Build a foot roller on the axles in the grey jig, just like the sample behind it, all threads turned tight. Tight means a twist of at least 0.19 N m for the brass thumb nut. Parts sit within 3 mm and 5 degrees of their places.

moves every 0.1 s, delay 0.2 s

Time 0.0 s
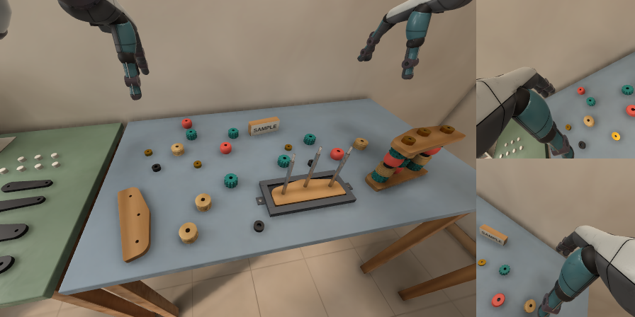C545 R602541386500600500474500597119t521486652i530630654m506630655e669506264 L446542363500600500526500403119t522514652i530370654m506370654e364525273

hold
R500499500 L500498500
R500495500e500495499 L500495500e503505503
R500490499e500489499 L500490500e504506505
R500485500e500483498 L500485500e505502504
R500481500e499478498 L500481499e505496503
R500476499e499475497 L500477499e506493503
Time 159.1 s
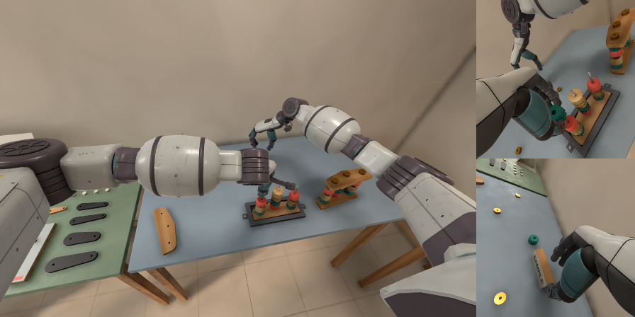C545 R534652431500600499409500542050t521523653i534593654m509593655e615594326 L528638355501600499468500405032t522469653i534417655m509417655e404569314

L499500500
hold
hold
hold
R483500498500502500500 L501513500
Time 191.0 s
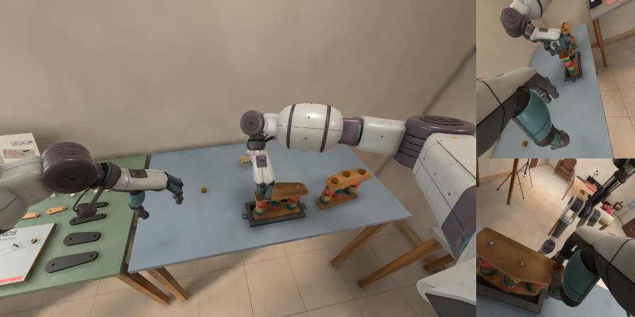C545 R526643355500600500509500400007t525539632i526579635m509555579e616569336 L446624329500600499418500443079t522492653i534393655m509392655e340558240

R500505500
hold
R499501500
hold
hold
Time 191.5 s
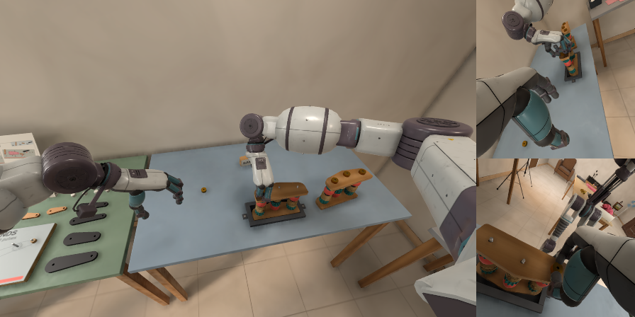C545 R526645355500600499509499400008t525539632i526579634m509555579e616571336 L446624329500600499418500443079t522492653i534393655m509392655e339558240

R500502501501524500500t500511495i502487494m500501499
R500502502501548500500t500509497i502489496e534499478
R502502502500559500500t500507497i502491496
R503501503500559501500i501492497e547493465
R503502502500558501500t500506498i501493497
R503501502501557501500i501494498
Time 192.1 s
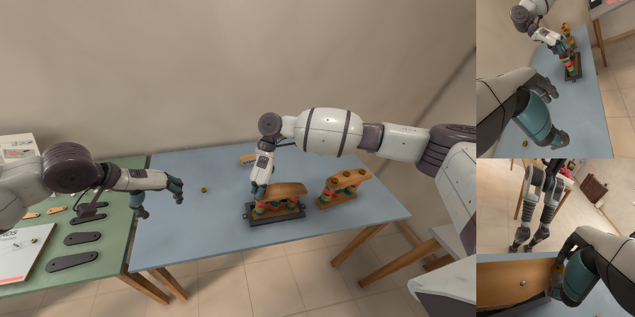C545 R526646356502600500446501416009t524538632i527579634m509556578e627570329 L446624329500600499418500443079t522492653i534393655m509392655e339558240

R503501501501550502500
R503501500501542502500e530487472
R503501500501538502500
R503501500500536501500
R502501499500534501500
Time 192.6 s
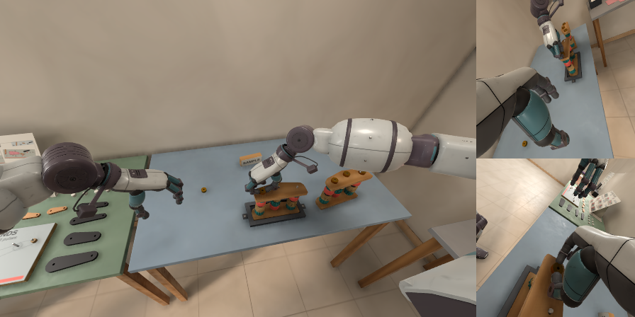C545 R527646356501600499400501491009t523538632i527579634m509556578e646565312 L446624329500600499418500443079t522492653i534393655m509392655e339558240

R502501499501532501500e512505482
R503501499501532501500e508514482
R502501499501532500500t501505498
R502501498501533500500
R502502498501533500500
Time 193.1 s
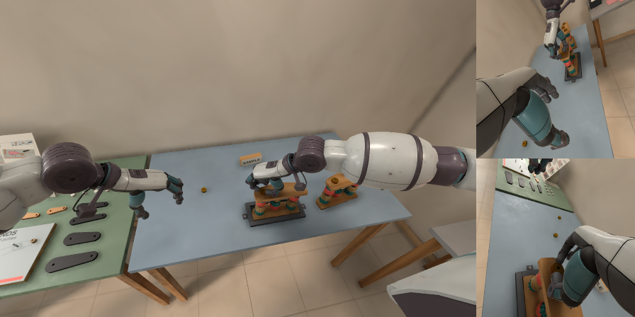C545 R527645356500600499413501549009t524539632i527579634m509556578e653566302 L446624329500600499418500443079t522492653i534393655m509392655e340559240

R502501499501535500500
R502501499500540500500
R501501498500545500500
R501501498501548499500e470535521
R500501498501550499500
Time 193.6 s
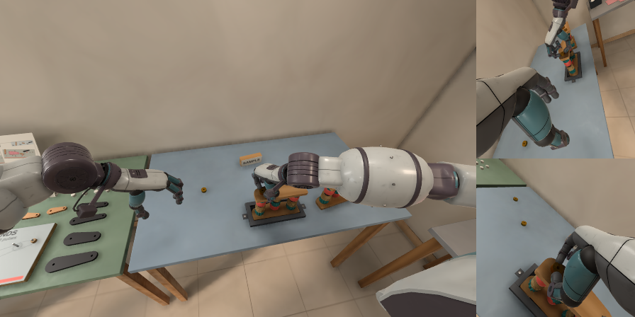C545 R528646355499600499462501593009t524539632i527579634m509556578e651574302 L446624329500600499418500443079t522492653i534393655m509392655e340558240

R500501498501540498500e464532523
R500501498500521498500
hold
hold
hold
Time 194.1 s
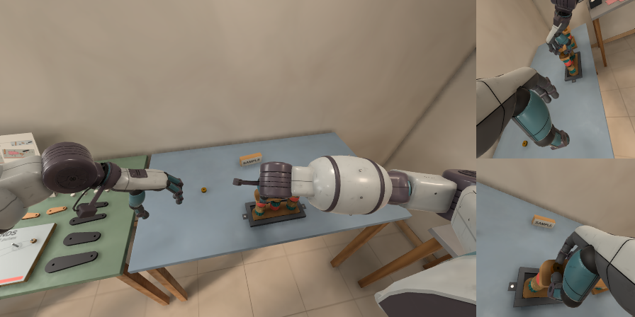C545 R528645354499600500524500597009t524538632i527579634m509556578e637589311 L446624329500600499418500443079t522492653i534393655m509392655e340558240

R500499501t500503499i500497499
R500497502500496500500t499500500i500499500
R500496502500478500500t500499500i500501500
R500495502500459500500
R501495501500451501500t500500499i500501500e538457477
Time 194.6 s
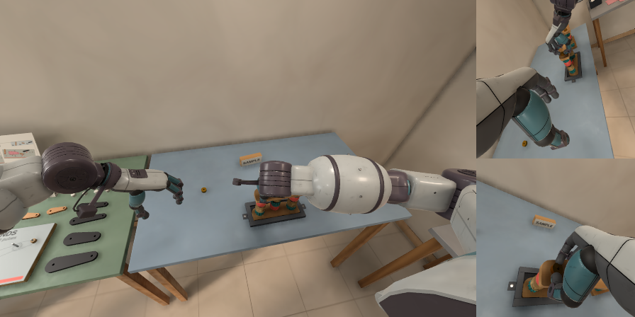C545 R528645355500600500518501598010t523537633i526579635m509556578e637589311 L446624329500600499418500443079t522492653i534393655m509392655e340558240

R501496501500452502500t500499500i500502500e533459478
R500498502500455502500t500497500m500499503e524466483
R499498502500461502500m500499504
R499500501499465502500i499501500m500499508
R499500501499467501500t500499501m500499509
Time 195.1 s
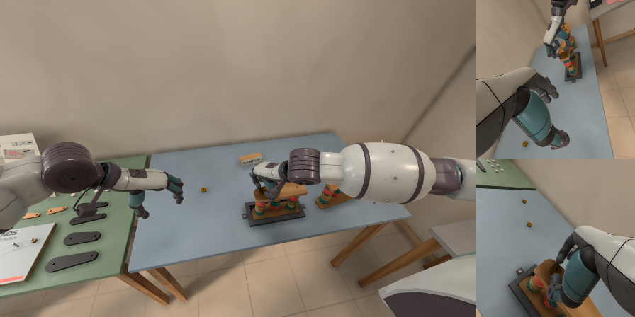C545 R527644356501600500439501579013t524535632i526581635m509555580e651571302 L446624329500600499418500443079t522492653i534393655m509392655e339558240

R499499501499468501500i499501501m500500507
R499498501499468502500m500500506
R499499501499468501500
R498500501500468501500
R498500501500466501500m500500501
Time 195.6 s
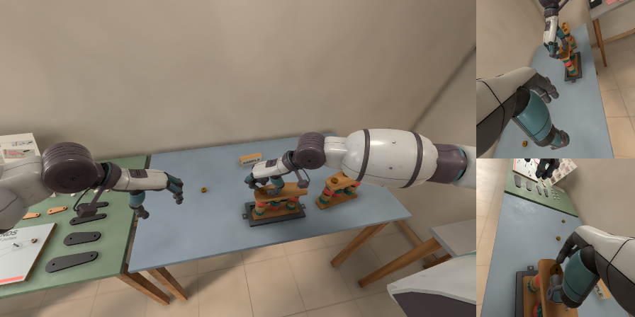C545 R527644356500600500405501531015t524533633i526583635m509554591e653565303 L446624329500600499418500443079t522492653i534393655m509392655e339558240

R499500501499463500500
R498499500499461500500e478508525
R498500499499456499500
R498500499499449499500
R497500499499444499500e456512538
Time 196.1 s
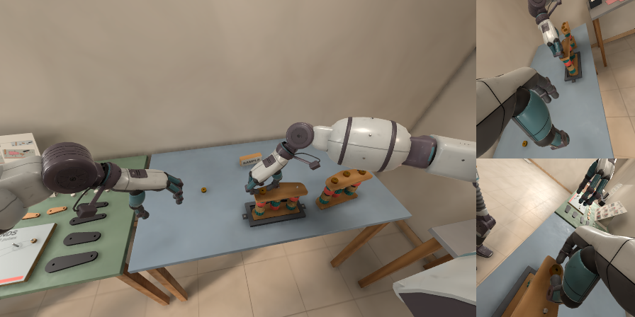C545 R527644355500600500406500466015t524533633i526583636m509554592e646568311 L446624329500600499418500443079t522492653i534393655m509392655e339558240

R498501499499442499500t500501500i500499500
R498502499500441498500t501504500i501495500e451506536
R499503498500441498500t501503499i501497499
R499502499500458498500t500499500i500499500
R500502499499482498500t500499500i500499500
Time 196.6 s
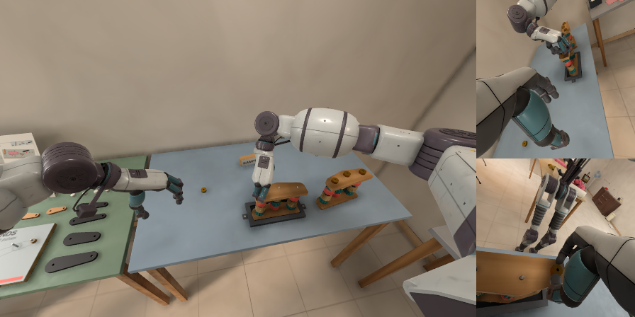C545 R526644355499600500482500402012t524535633i526580636m509554592e625573329 L446624329500600499418500443079t522492653i534393655m509392655e340558240

R501501500500513498500t500504498i501494498m500500499e505499497
R501501501500540499500t501512496i502488495m500499496
R501501501500555500500t502515494i503486493e540496473
R502500501500559501500t502511496i502489495m500500496
R502500502500558501500m500500496
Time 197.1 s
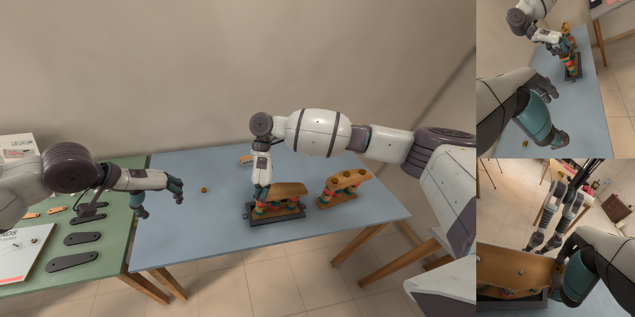C545 R526645355501600500471500404008t523537632i527577634m509554590e622574331 L446624329500600499418500443079t522492653i534393655m509392655e340558240

R502500501500557501500t502509497i501490496m500500496e545488462
R503500501500552502500t502507498i501492497m500500496
R502500500501545502500t502506498i501493497m500500496
R502500500501540502500t501504499i500494498m500500496
R502500500501537502500t501503499i500496498m500500496
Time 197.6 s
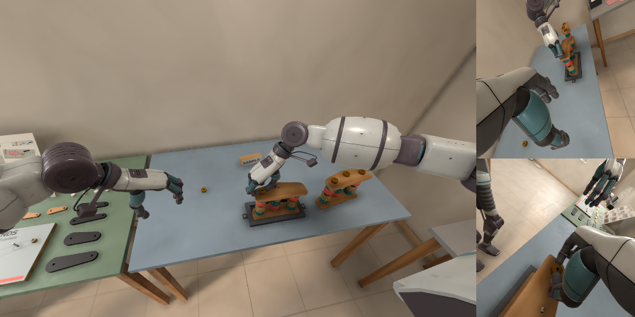C545 R526645356501600499404501473008t524538632i527578635m509554584e643570314 L446624329500600499418500443079t522492653i534393655m509392655e340558240

R502500499501535501500t501502500i500497499m500501497
R501500499501533501500t501501500e512501483
R501501499501532501500m500501500e509512483
R502501499501532501500i500497499m500501502
R502501499500533500500
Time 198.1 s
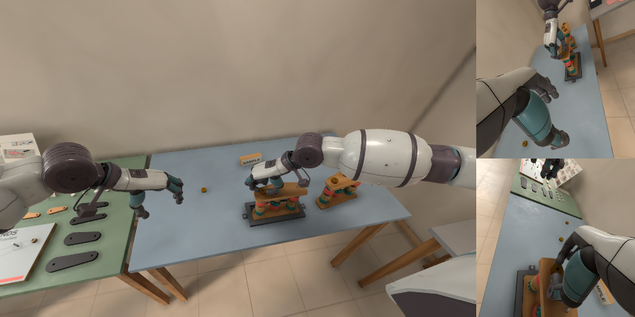C545 R527645356501600499407501537010t524536633i526578635m509555579e652567304 L446624329500600499418500443079t522492653i534393655m509392655e340559240

R501500500501534500500m500500502
R501500499501537500500t501502499
R501500499501541500500
R501500499501545500500m500500499
R501500498501549499500e469539517
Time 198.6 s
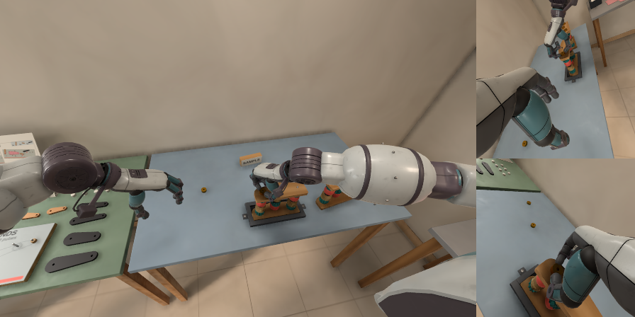C545 R527645356500600498447501585010t524536633i526578635m509555582e652574300 L446624329500600499418500443079t522492653i534393655m509392655e340558240

R500500498501551499500t500503499e459541524
R500499499501540499500t500501500i500498500
R500499499501520498500t499500500i500499500m500500501
R500498500501494498500t500499500i500501500
R500497501500468499500
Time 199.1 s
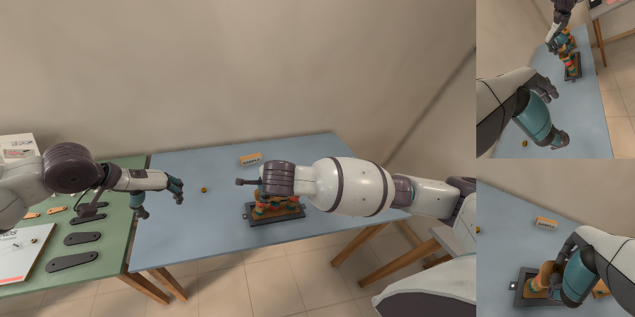C545 R528645355498600499522501598010t524536633i526578635m509555581e638592308 L446624329500600499418500443079t522492653i534393655m509392655e340558240

R501496501500454500500t501498500i500501500e538457482
R501496500500452500500i500502500e536455481
R500498501500453501500t500497500i499503500e528461483
R499497502500457502500t500499500
R499500501499462502500i500502500m500499503
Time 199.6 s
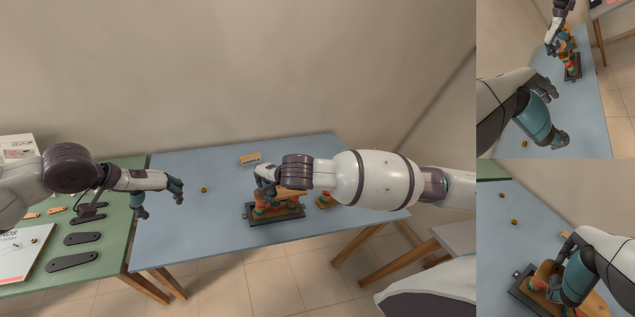C545 R527644356502600500460501591014t525534633i526580636m509555582e648580303 L446624329500600499418500443079t522492653i534393655m509392655e339559240

R499499501499466502500m500499506
R499499501499467502500m500500507
R499499501500467501500m500500507
R499499501500468501500m500500505
R499499501499468501500
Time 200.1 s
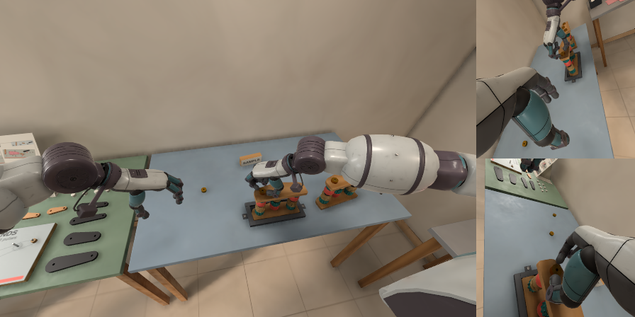C545 R527644356501600500411501546015t524533633i526583636m509554588e653569301 L446624329500600499418500443079t522492653i534393655m509392655e339558240

R499500501499467501500m500500502
R498500500499464500500
R498500500499461500500e479509524
R498499500499456500500
R498500500499449499500
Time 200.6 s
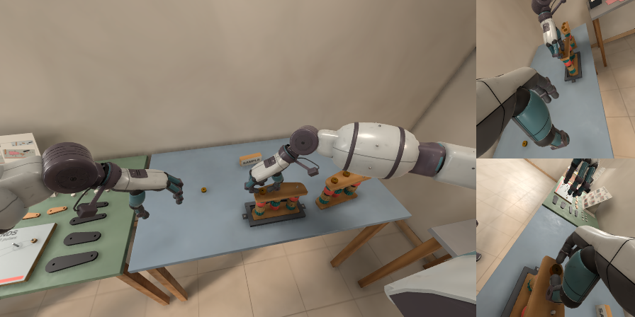C545 R527644356500600500401500485015t524533633i526583636m509554593e649570307 L446624329500600499418500443079t522492653i534393655m509392655e339558240

R498500499499443499500e455514538
R498501498499441499500
R498501498500441499500t499503500i500496500
R499504498500441498500t499505500e452505534
R499503499500453497500t500505500e463500526
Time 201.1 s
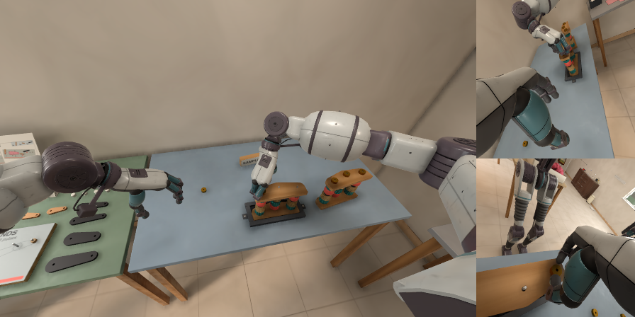C545 R526644355499600500457500410015t524533633i526583636m509554593e630576324 L446624329500600499418500443079t522492653i534393655m509392655e340558240

R499501500500476498500t501500500i500499499
R500501500500507498500t501505498i501494497m500500497
R501502500500536499500t501510495i502488494m500499496
R502501501500553500500t501512495i502487494e537498475
R502500501500558500500t501512496i502489496m500500496
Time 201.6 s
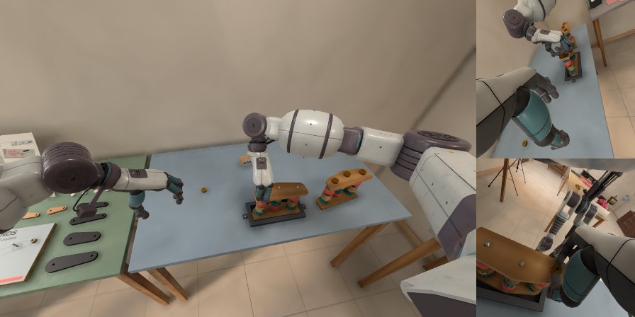C545 R526645355500600500495500400009t524537633i526578635m509554591e618577332 L446624329500600499418500443079t522492653i534393655m509392655e340558240

R502500501500559501500t502510497i502490497m500500496
R502500501500560502500t502509497i501491497m500500496e548487460
R503501501500556502500t502508497i501492497m500500496
R503501500500547502500t502506498i501494498m500500496
R502501500501541501500t502504499i501496498m500500496
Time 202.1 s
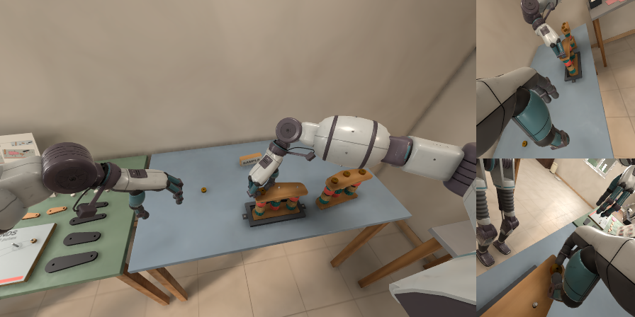C545 R526645356502600499410501456008t523538633i526577635m509554585e639574317 L446624329500600499418500443079t522492653i534393655m509392655e340559240

R502501500501538501500t502502499i501497498m500500497
R501501499501536502500i500498499m500501498
R501501499501534502500t501501500m500502499
R501500499501533501500t501503499i500497499e509505485
R501501498501533500500i500496499
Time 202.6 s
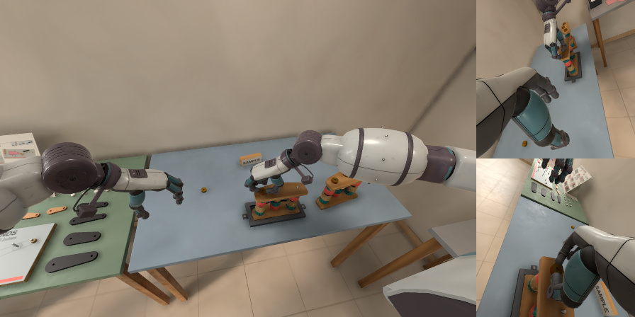C545 R527645356501600499403501526009t524537632i526578635m509554580e651569304 L446624329500600499418500443079t522492653i534393655m509392655e340558240

R501501499501533500500t501504499m500500499
R501500499501534500500
R501500499501537500500t502505499i501495499m500500499
R501500499501542500500
R501501499501546500500t501504499i501496499
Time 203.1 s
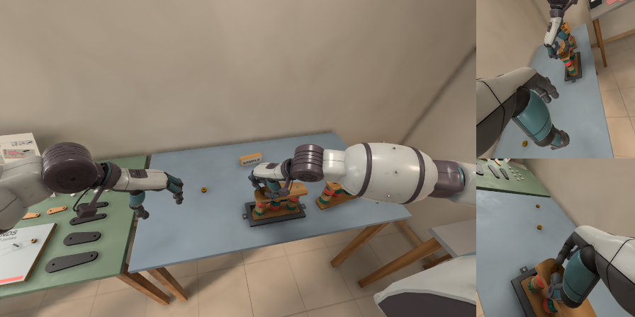C545 R527645356500600499436501577009t524537632i526578635m509555579e653573299 L446624329500600499418500443079t522492653i534393655m509392655e340558240

R500501498501549499500t501503499e468537520
R500501498501550499500i500497499
R500500499501538498500t501502500m500500501e464532520
R500501499500519498500i500498499m500500502
R500500500m500499503
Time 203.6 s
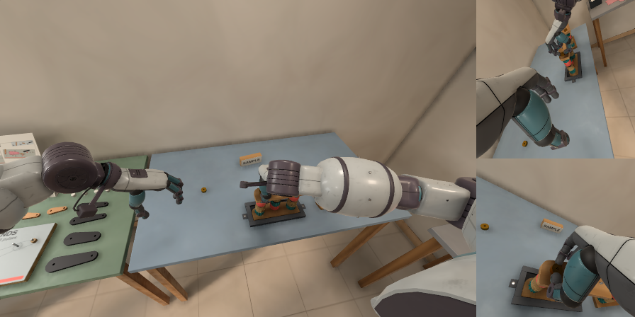C545 R528645355498600499515501599010t524537633i526578635m509556579e641590306 L446624329500600499418500443079t522492653i534393655m509392655e340558240

Rm500499503
hold
Rt500501500i500499500m500501500
R500500500t499500500i500499500m500501498
R500498500500486500500t500499500i500501500
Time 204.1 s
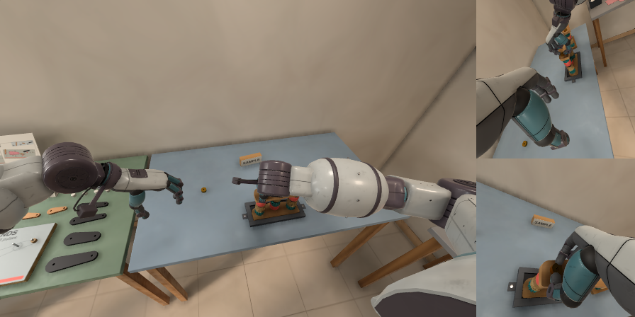C545 R528645355499600500524501597009t524537633i526578635m509555582e635595309 L446624329500600499418500443079t522492653i534393655m509392655e339558240

R500497501500465500500t500499500m500500499
R500496501500453500500t500498500i500501500e540455482
R500496501500451501500t500498500i500502500
R500497501500453502500t500497500i499503500
R500498502500458502500t500499500
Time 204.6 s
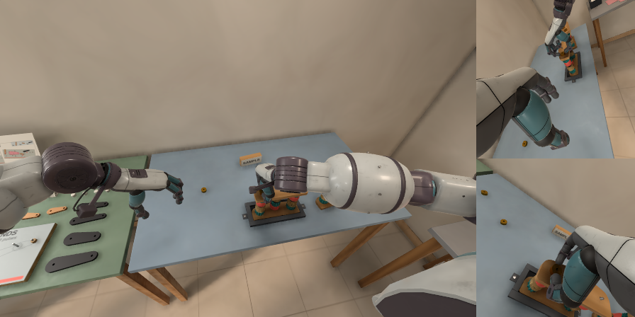C545 R527644355502600499474501597013t524535633i526579635m509556581e645584304 L446624329500600499418500443079t522492653i534393655m509392655e339558240

R499499502499463502500i500502500m500499505
R499500501499466502500m500499509
R499499501499467502500m500499509
R499499501499467502500m500500507
R499499501499467501500
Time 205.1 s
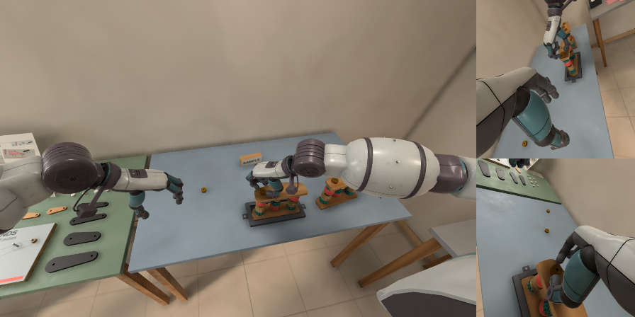C545 R527644355501600500417501555015t524533633i526583636m509554587e654570300 L446624329500600499418500443079t522492653i534393655m509392655e340558240

R499500501500467501500m500500502
R498500501500466500500m500500501e487503517
R498500500499463500500
R498499500499461500500
R498499500499455500500
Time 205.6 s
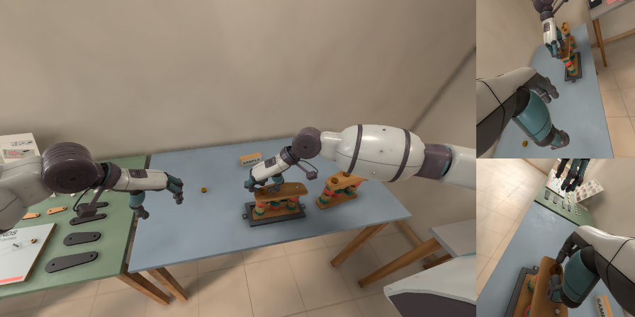C545 R527644356501600501400501497015t524533633i526583636m509554592e650569305 L446624329500600499418500443079t522492653i534393655m509392655e339558240

R498500499499447499500e461515536
R497501498499442499500
R497501499499441499500t500501500i500499500e450510539
R498502499499440498500t500504500i500495500
R499502498500441498500t500503499i500497499
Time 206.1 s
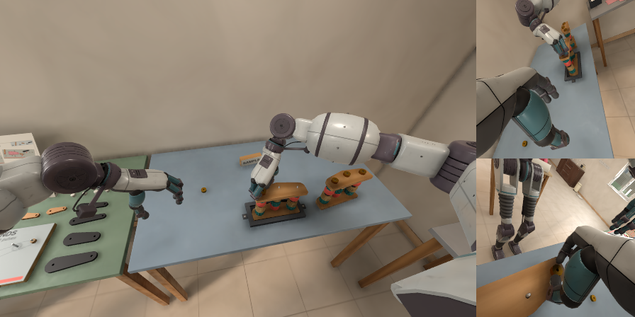C545 R526644355499600501442500418015t524533633i526583636m509554592e634576320 L446624329500600499418500443079t522492653i534393655m509392655e339558240

R499503497499458498500t500499500i500499500e467502522
R499501499500482498500t500498500i500499500
R500501500500513498500t501505498i501493497m500500498
R501501501500540499500t501512496i502487495m500499496
R502501502500555500500t502516494i503485493e540497473
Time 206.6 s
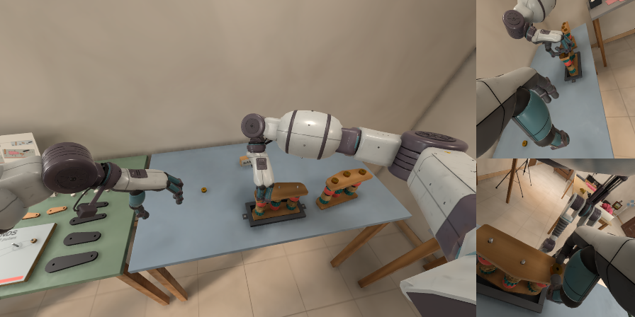C545 R526645355500600500506500400013t524534633i526580635m509554592e617578333 L446624329500600499418500443079t522492653i534393655m509392655e340558240

R502500502500559501500t502513496i502488495m500500496
R502500502500560501500t503512496m500500496
R503500501500559501500t502510497i501490496m500500496e547486461
R503500500500553502500t502508498i501492497m500500496
R502500500501546502500t502506498i501493497m500500496
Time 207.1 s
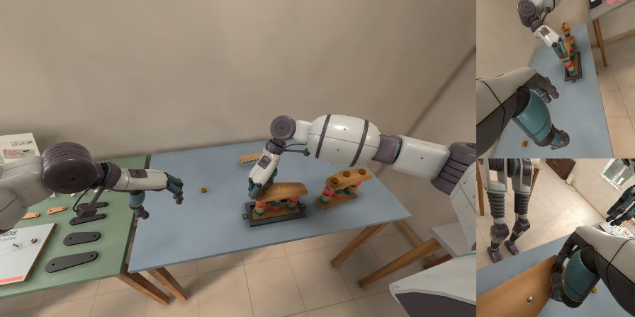C545 R526646356502600499419502441008t523537632i526577635m509554586e635577319 L446624329500600499418500443079t522492653i534393655m509392655e339558240

R502501500501541502500t502504498i501495498m500500496
R502501499501538502500t502503499i501496499m500500497
R502500499501536502500t502502499i501497499m500501498e517496479
R501500499501534501500i500497499m500502499e512509479
R501501498501534501500t501501500i500498499m500501500
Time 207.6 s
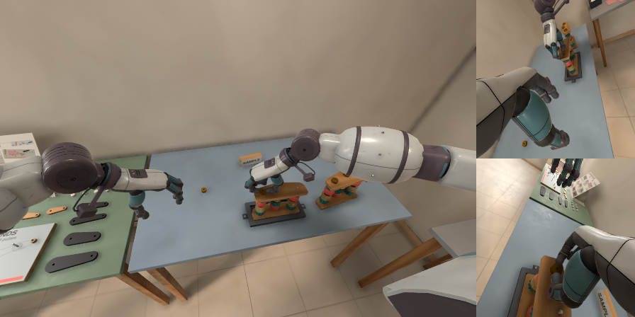C545 R527645356501600499401501517009t523537633i527577635m509554580e650570305 L446624329500600499418500443079t522492653i534393655m509392655e340558240

R501500498501534501500m500500502
R501501499501534500500
R501500500501534500500t501502500i500496499
R501500499501538500500t501503499m500501500
R501501499501543500500t501504499i501495499m500501498
